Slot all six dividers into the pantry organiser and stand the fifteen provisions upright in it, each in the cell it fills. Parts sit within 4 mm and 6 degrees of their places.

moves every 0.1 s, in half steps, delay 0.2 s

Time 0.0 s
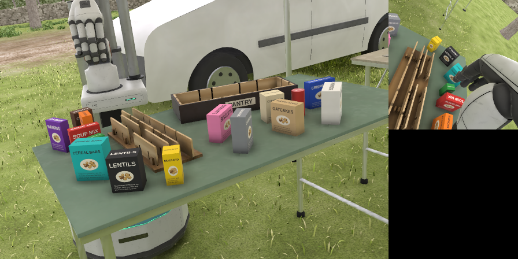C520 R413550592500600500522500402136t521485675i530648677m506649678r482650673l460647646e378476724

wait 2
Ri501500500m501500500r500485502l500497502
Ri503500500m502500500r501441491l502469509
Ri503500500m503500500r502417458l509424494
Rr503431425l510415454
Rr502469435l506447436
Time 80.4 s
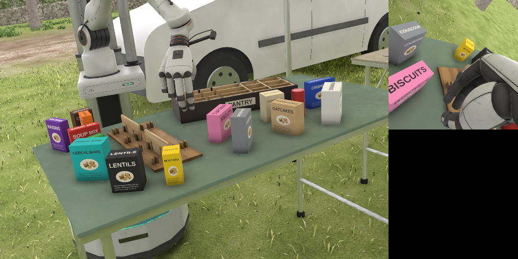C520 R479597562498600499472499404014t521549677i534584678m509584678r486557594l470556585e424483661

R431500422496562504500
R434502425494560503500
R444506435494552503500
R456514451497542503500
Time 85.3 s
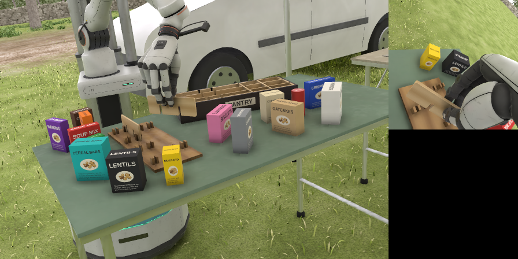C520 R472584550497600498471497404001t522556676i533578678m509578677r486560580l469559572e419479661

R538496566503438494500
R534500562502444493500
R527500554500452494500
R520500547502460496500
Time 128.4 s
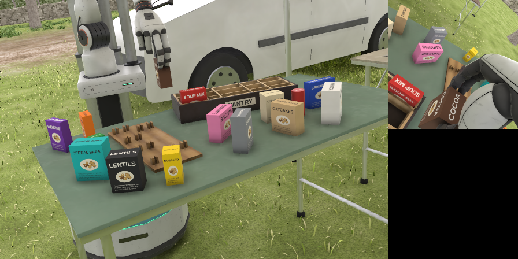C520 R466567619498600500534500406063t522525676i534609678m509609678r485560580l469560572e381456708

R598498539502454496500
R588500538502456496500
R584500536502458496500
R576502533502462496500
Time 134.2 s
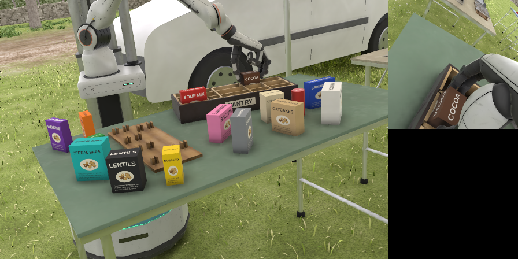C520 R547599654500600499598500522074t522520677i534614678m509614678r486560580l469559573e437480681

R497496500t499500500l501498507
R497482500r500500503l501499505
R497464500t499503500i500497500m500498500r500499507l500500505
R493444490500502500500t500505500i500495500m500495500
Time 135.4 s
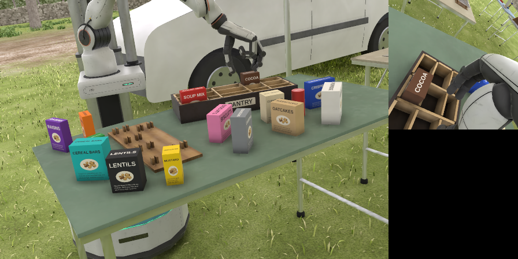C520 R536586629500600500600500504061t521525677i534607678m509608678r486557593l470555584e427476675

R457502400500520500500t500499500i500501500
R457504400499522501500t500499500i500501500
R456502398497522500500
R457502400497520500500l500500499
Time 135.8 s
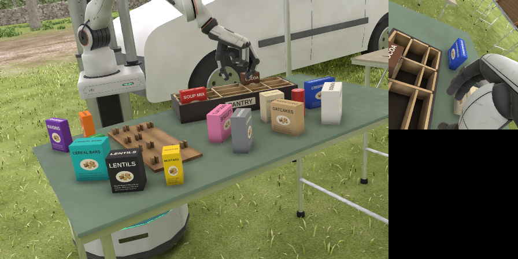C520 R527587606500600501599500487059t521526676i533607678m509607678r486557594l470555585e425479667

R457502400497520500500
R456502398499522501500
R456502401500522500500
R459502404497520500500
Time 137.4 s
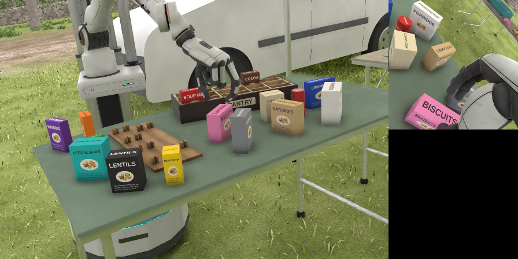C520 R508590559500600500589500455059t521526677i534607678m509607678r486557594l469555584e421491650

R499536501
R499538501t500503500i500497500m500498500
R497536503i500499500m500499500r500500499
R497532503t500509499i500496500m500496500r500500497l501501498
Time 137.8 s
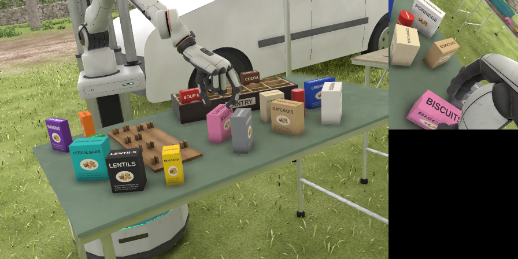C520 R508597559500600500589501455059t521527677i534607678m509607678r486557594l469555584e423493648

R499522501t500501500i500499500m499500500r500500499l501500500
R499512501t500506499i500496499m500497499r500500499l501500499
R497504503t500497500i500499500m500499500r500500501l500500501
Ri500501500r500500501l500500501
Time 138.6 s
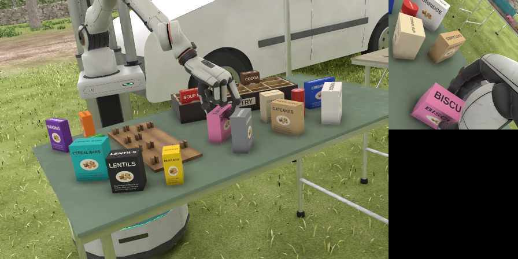C520 R508604559500600500589500455051t521530676i534602678m509602677r486557594l470556584e424495647

R499498501t500503500i500495500m500496500
Rt500503501i500501500m500496501
Rt500498501i500501500m500496501
Rt500504499i500495499m500498499r500500499l500500499
Rt501512497i499491498m500495497r500500496l501500496
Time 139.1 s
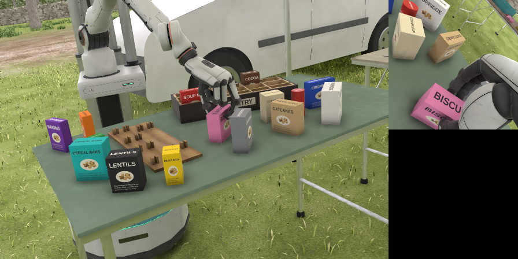C520 R508604559500600500589500455043t522534677i534599678m509598678r486557594l470556584e424495647

Rt501519496i499490498m500493497
R497490500r500500496l501501496
R498480504t501518496i499490498m499492498r500500496l501501496
R501462516499504499500i499489498r500500496
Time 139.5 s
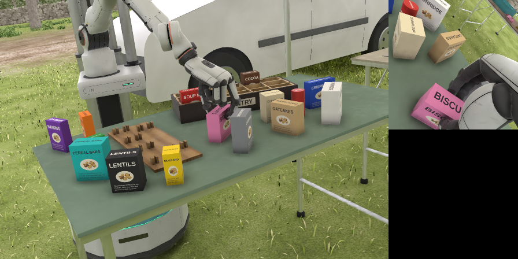C520 R508605559500600500589500455039t521536676i534596678m509597677r486557590l470556581e424495647

R503448533500508500500t502517496r500501496l500501497
R506442552500514500500m500492497r500501496l500501497
R508448567500518500500
R509454571500520500500r499501496l500501497
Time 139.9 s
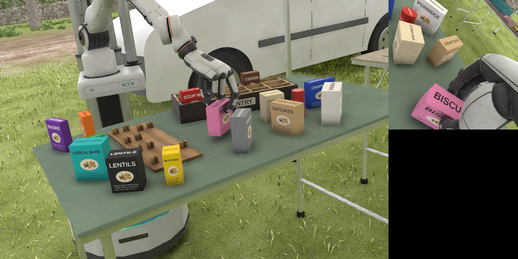C520 R509597564500600500587500451039t521536676i534596678m509596678r486557585l470557577e422487654

R510460565501518501500
R507464560500516503500
R506466555500514503500r500502498l500501499
R506466552500514500500
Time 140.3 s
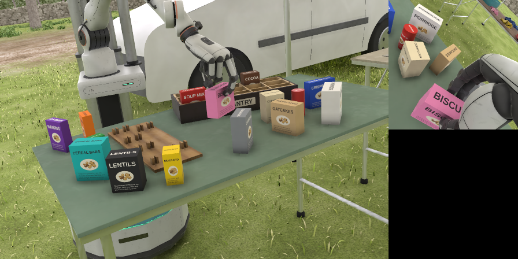C520 R511588578500600500579500439039t521536676i534595678m509596678r486558581l469558573e420477666

R507468551500514500500
R507468551501514501500r499502499
R506468552501514501500
R506466555501514501500
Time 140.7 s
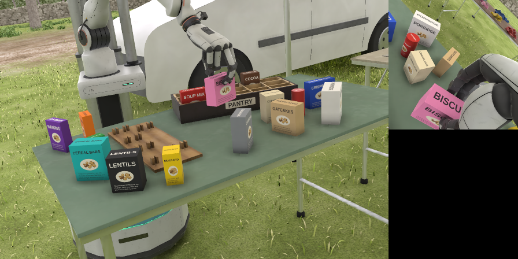C520 R513581590501600499572499430039t521536676i534595678m509596677r486560580l469559572e418471675

R507466560501516501500
R508464561500518500500
R510464568500518500500
R511468575501520501500
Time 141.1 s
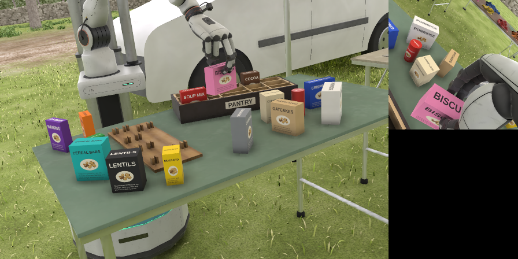C520 R514575602500600500563500422039t521536676i534595678m509596677r485561579l469559572e415466683

R511478581501522501500
R511490587501524501500
R512496594501526501500
R513498601501528501500
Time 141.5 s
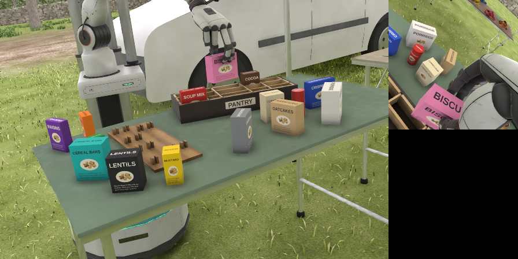C520 R517569618501600499549499413039t521536676i534595678m509596677r485561579l469559572e413463692

R514500602501528501500
R512504594501526501500
R511510581503522503500
R507514554504514502500
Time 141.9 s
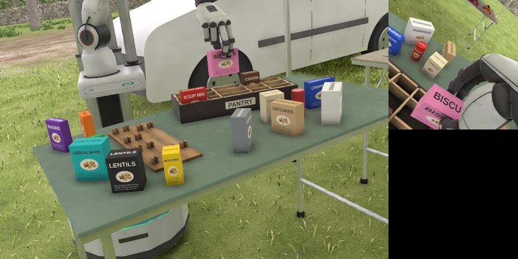C520 R520569639501600498530498405038t521536676i534595678m509596677r485561579l469559572e415463699

R503516530504508502500
R497512511
hold
Rt503518496
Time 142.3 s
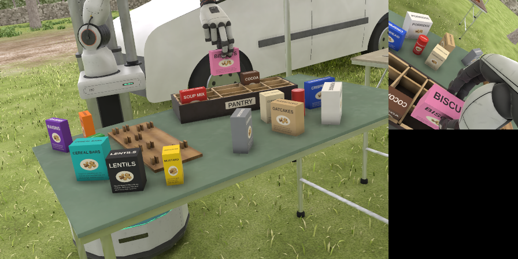C520 R522572649500600499520499402038t521536676i534595678m509596677r485561579l469559572e418464700

R499496501
hold
R500500500
R499502499500500497500
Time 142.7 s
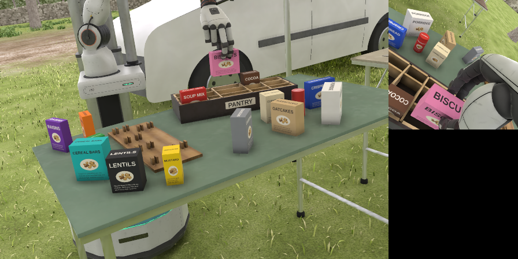C520 R522573649500600500520500402039t522536676i534596678m509596677r485561579l469559572e418464700

R499512499
R497522500500500497500
R499536501
R497544500
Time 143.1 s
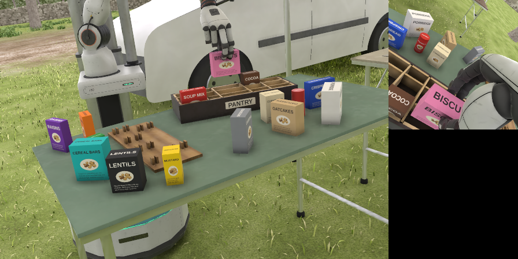C520 R522575649501600500520500402039t522536676i534596678m509596677r485561579l469559572e419465700

R497542500
R497534500
R497522500
R499514501
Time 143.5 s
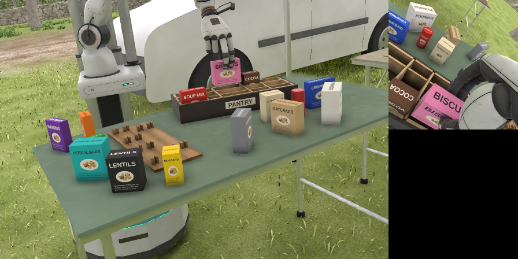C520 R522584649501600500520500402039t522536676i534596678m509596677r485561579l469559572e423467699

R499508501
R497504500
R497500500
hold
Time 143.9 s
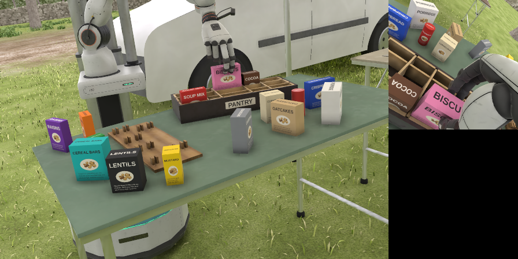C520 R522588649502600500520500402039t522536676i534596678m509596677r485561579l469559572e424467699

hold
R499502499
R497510500
R497524500501500499500
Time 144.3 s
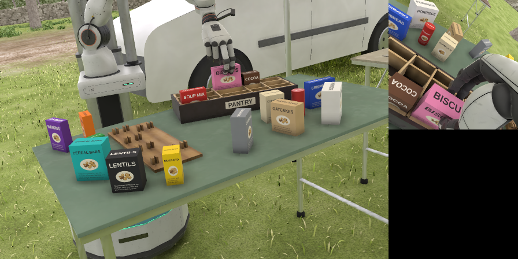C520 R522589649502600500520500402039t522536676i534596678m509596677r485561579l469559572e425468699

R497536500
R497544500
R497544500499498499500
R497530500
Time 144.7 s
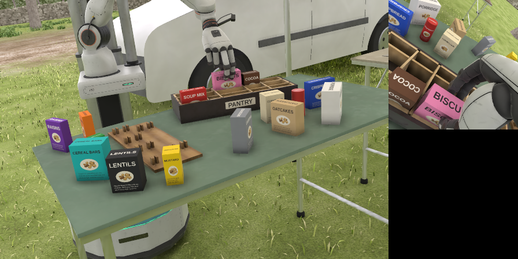C520 R522597649502600501520500402039t522536676i534596678m509596677r485561579l469559572e428470698

R499516501t502514497i499492498m500495498
R499504501t501505499i500497499m500498499
Rt500499500i500501500m500501500
Rt500499500i500501500m500501500
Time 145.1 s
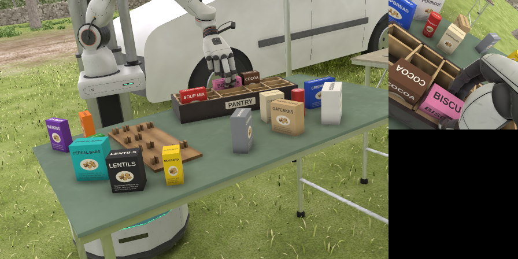C520 R522602649502600500521500402039t522536676i534596678m509596677r485561579l469559572e430471697

Rt500498500i500501500m500502500
Rt500498500i500502500m500502500
Rt500495500i500506500m500505500r500499502l500499502
Ri499506500l500500504
Rt500498500i499503500r500497508l500499505
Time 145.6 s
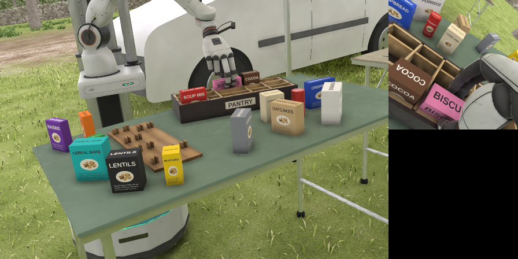C520 R522602649502600500521500402047t522532677i534600678m509600678r485561580l469559573e430471698

Rr500498505l502497508
R497496500r501496506
R499484499r501498505l501499503
R500466500l500500503
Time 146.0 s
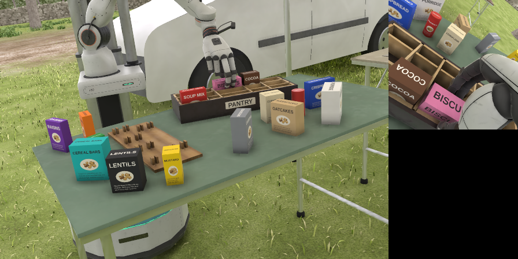C520 R522602649502600500521500402052t522530677i533603678m509603678r486557587l470556581e430471698

R499444501500500503500r500500503
R499430501r499501502
R499440501500500503500r499501502l501499501
R497460500
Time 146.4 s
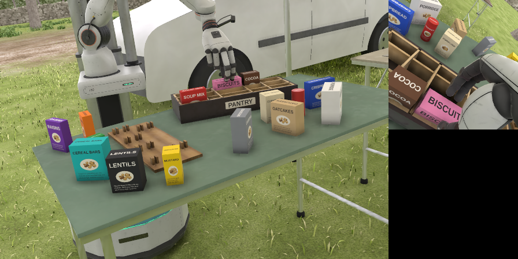C520 R522591649502600500521500402052t522530677i533603678m509603678r486556592l469556584e425468699

R499480499500500503500r500501501
hold
Rr500500501
hold
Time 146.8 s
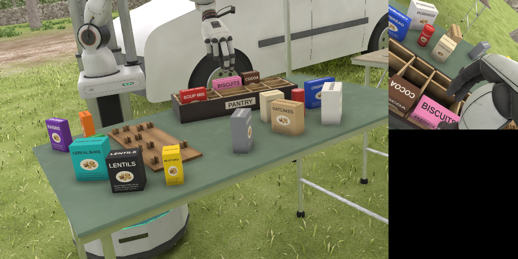C520 R522585649500600500521500402052t522530677i533603678m509603678r486557593l470555585e424467699

hold
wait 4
B503499503
B512495511
R499500499 B525490522
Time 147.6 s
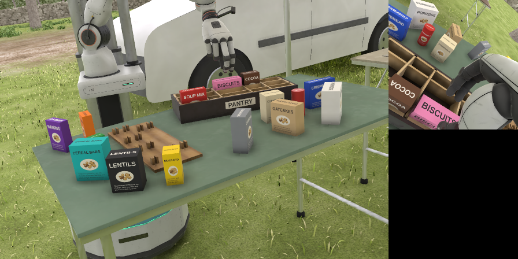C520 R522586649500600500521500402052t522530677i533603678m509603678r486557594l470555585e424467699

B538486532
B548483540
B554481545
B556480548
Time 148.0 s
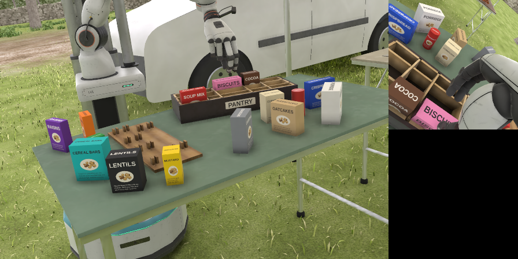C520 R526586647500600500530500405052t522530677i533603678m509603678r486557594l470555585e424467687

B555480548
B551482544
B543485537
B533488528
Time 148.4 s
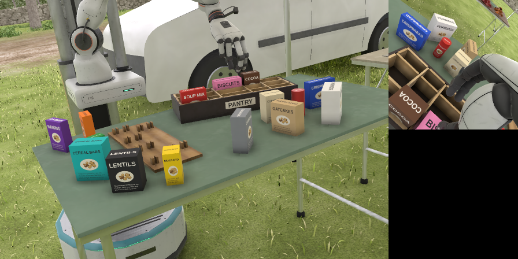C520 R533586643500600500543500410052t522530677i533603678m509603678r486557594l470555585e426467668

B521492518
B508497507
hold
hold
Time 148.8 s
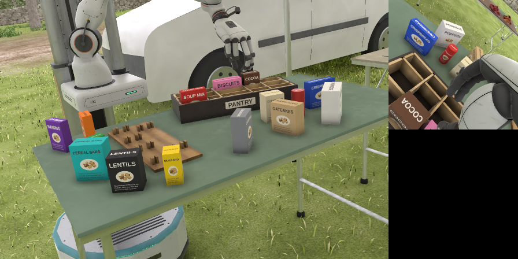C520 R537586641500600500549500413052t522530677i533603678m509603678r486557594l470555585e428467661

hold
hold
hold
hold
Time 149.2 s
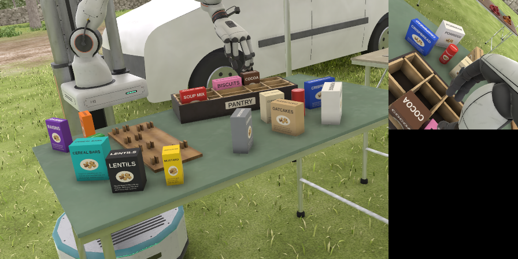C520 R536586642500600500548500413052t522530677i533603678m509603678r486557594l470555585e428467661

R502498484t499497500i500503500m500503500
R507500466500498500500t499491500i500509500m500509500
R516502441500496500500t500486500i500514500m500514500
R522502421500494500500t500483500i500516500m499516500
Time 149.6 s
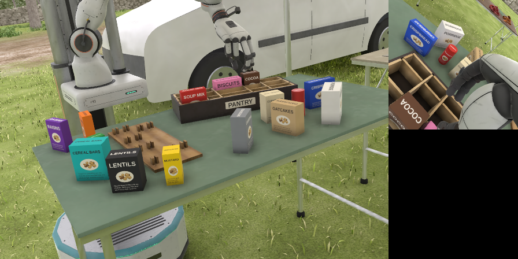C520 R537586638499600500549500413059t521526677i533607678m509607678r486557594l470555585e429467660

R525502407500494500500t500483500i500517500m499517500
R524502403500494497500t500484500i500515499m500515500
R525502402500494497500
R525500402499494499500i500504500
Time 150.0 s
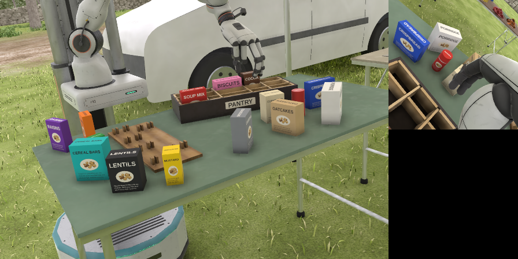C520 R543587619499600501553501415102t521505677i533628678m509628678r486557594l470555585e432470653

R525502402497496497500
R527502403497496497500
R527500403499494499500
R527500400499494499500
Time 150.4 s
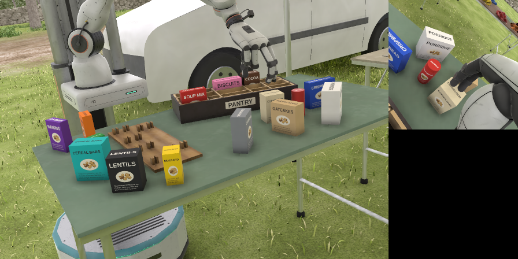C520 R549588598499600501556501417111t521500677i533632678m509632678r486557594l470555585e438475644

R525500402497494497500
R524500403497494497500
R524500403499496496500
R525502404499496496500
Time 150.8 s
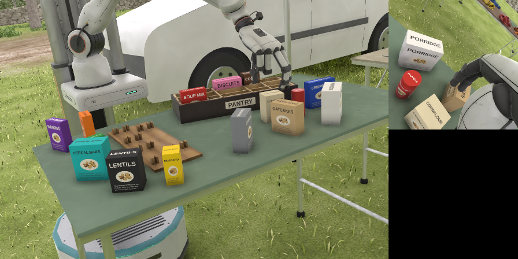C520 R555589576498600501561501420111t521500677i533632678m509632678r486557594l470555585e444482634

R523506411497494497500
R520510423
R514514448499498499500
R506514475
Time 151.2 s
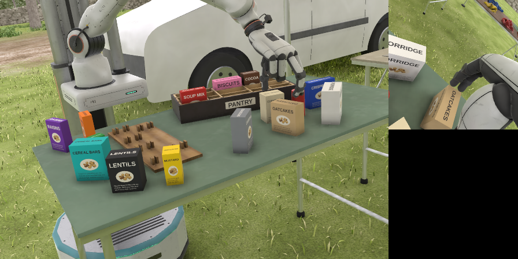C520 R560591556499600501563501423111t521500677i533632678m509632678r486557594l470555585e449493624

R500506492
R499498499497500497500
hold
hold
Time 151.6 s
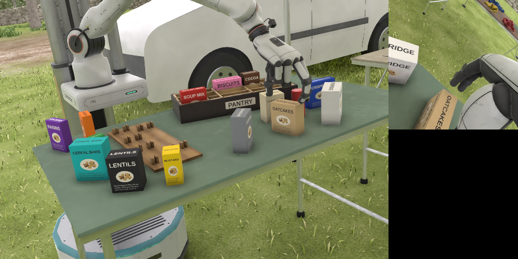C520 R561593552499600500564501423111t521500677i533632678m509632678r486557594l470555585e450496622

hold
hold
R498496504
hold
hold
